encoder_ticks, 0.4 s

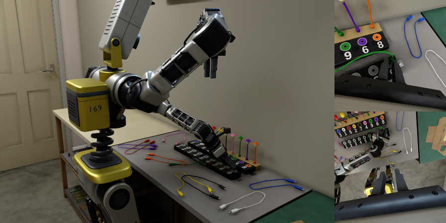R joints 153 46 -119 105 -46 100 -128, 343 -213 471, 0 0 -100, 0 -100 0, 25. L joints 64 -12 -100 60 31 -48 62, 497 -205 56, 55 -38 -75, -56 -83 1, 11. Torso joints 472. Base. Camera -415 -1078 643, 53 81 -27, 84 -55 -1
3789,2574,698,3245,1526,3186,589,25,2771,1906,916,2729,2403,1502,2757,11,472,0,0,2048

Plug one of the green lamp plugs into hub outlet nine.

3788,2574,697,3244,1525,3185,588,25,2764,1899,899,2705,2409,1520,2758,0,473,0,0,2048
